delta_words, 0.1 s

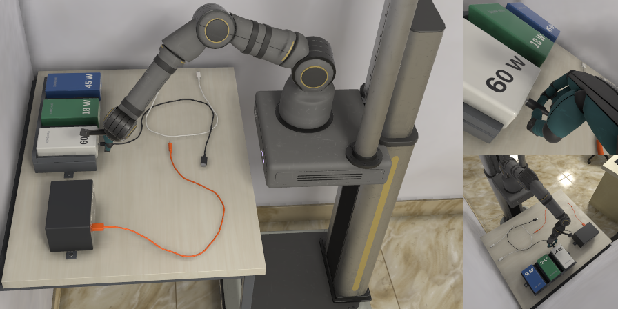R -269 1239 1277, -24 97 0, -1 -1 100, 1, tips 15 28 90, 16 47 92, 5 37 53. Base. Camera 1281, 3 70 71, 100 -5 0

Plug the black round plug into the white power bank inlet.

R left 2 tipaway 0 close 1t502515492i502486491m500500501 B500500500
